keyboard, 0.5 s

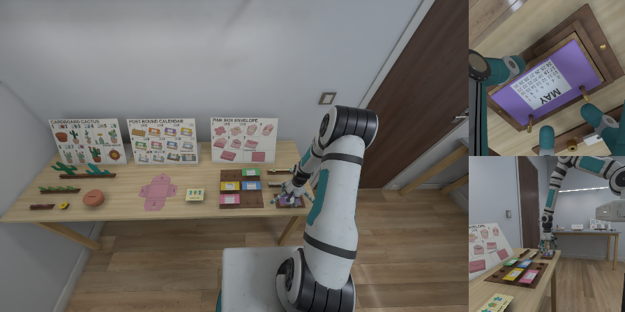R 315 901 481, 1 100 0, -2 0 100, 77, tips 0 -47 147, 113 -37 129, 27 38 147, -28 38 147, -112 -36 130. Base. Camera 936, 0 75 66, 100 0 0

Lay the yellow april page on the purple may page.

> a82 r28 w21 little -2 -1 -2
